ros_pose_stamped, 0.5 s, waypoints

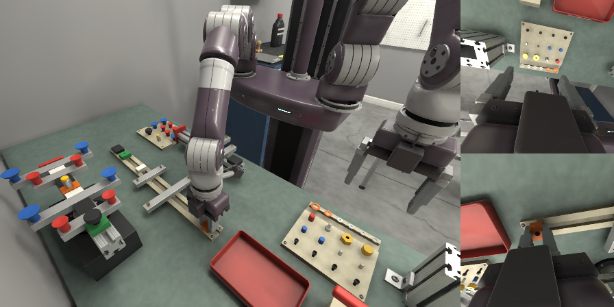R 500 90 28, 0 0 -100, 2 -100 0, 23. L 320 371 218, 0 1 -100, 0 -100 -1, 94. Base. Camera 710 333 501, -60 -51 -61, -66 75 3
right_pose: {position: {x: 0.4998, y: 0.0902, z: 0.0276}, orientation: {x: -1.000, y: -0.009, z: -0.001, w: 0.001}}
right_gripper: {position: 0.0227}
left_pose: {position: {x: 0.3202, y: 0.3709, z: 0.2184}, orientation: {x: -1.000, y: 0.000, z: -0.001, w: 0.003}}
left_gripper: {position: 0.0940}
base: {forward: 0.0000, left: 0.0000, turn_left: 0.000}

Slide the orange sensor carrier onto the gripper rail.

right_pose: {position: {x: 0.4802, y: 0.0877, z: 0.0589}, orientation: {x: -1.000, y: -0.009, z: -0.002, w: 0.002}}
right_gripper: {position: 0.0000}
left_pose: {position: {x: 0.3205, y: 0.3702, z: 0.2183}, orientation: {x: -1.000, y: 0.000, z: 0.000, w: 0.000}}
base: {forward: 0.0003, left: -0.0001, turn_left: 0.000}
